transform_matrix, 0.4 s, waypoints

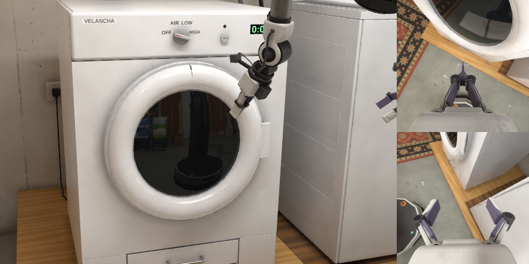R 609 -179 867, 41 64 -65, 90 -41 16, 96. L 621 293 897, 47 27 -84, 45 -89 -3, 0. Camera -724 837 1267, 91 -29 -29, -30 -95 2
right matrix: 0.169 0.897 0.409 0.609 0.653 -0.413 0.635 -0.179 0.739 0.160 -0.655 0.867; gripper: 0.096
left matrix: 0.756 0.453 0.473 0.621 0.364 -0.891 0.272 0.293 0.545 -0.034 -0.838 0.897; gripper: 0.000

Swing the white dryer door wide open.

right matrix: 0.168 0.897 0.410 0.609 0.652 -0.413 0.636 -0.179 0.739 0.161 -0.654 0.867
left matrix: 0.608 0.619 0.498 0.683 0.642 -0.752 0.150 0.153 0.467 0.228 -0.854 0.874
